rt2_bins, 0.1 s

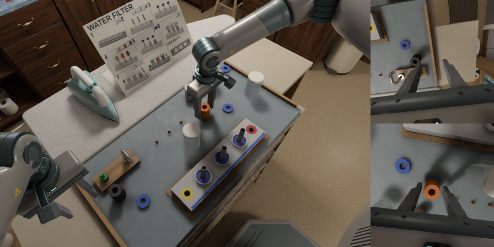R 635 -109 49, 0 0 -100, 0 100 0, 58. L 600 376 177, 0 0 -100, 0 100 0, 58. Base. Camera 303 285 738, 41 -37 -83, -70 -71 -3

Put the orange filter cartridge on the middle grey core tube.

0 128 128 128 128 128 128 188 128 128 128 128 128 128 139 128 128 128
